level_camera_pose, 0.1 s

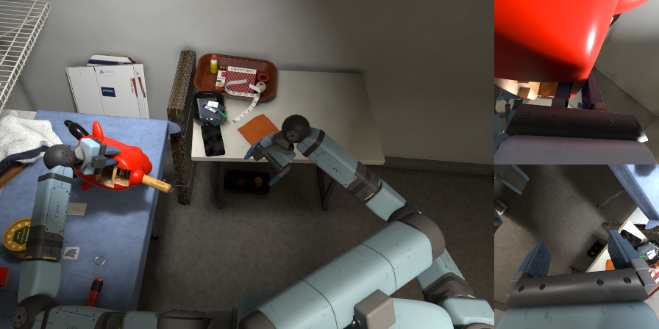R 120 1022 719, -44 89 -13, -71 -25 66, 94. L -327 1059 766, 61 59 54, 26 -79 56, 22. Camera 1291, 6 81 58, 100 -7 0
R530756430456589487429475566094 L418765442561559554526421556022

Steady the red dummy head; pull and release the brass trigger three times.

L428762442562559552529421554000
